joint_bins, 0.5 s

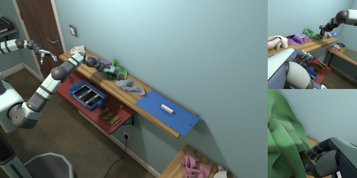R joints 128 5 35 61 64 -5 0, 685 -248 1153, 20 -17 -96, 74 -62 27, 21, tips 13 23 104, 17 56 105, 4 57 105, -11 58 102. L joints 136 74 53 110 20 -46 -21, 435 177 1189, -39 -80 -46, -89 45 -1, 79, tips 12 6 104, 18 -85 105, 3 -85 105, -11 -85 102. Torso joints 769. Base. Camera -49 -1132 2116, 53 50 -69, 69 -72 1

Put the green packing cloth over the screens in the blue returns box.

126 128 127 128 126 130 129 65 128 128 128 128 126 128 128 127 128 128 127 128 128 128 128 128 128 128 128 250 128 128 128 128 128 128 128 128 128 128 128 128 128 128 128 128
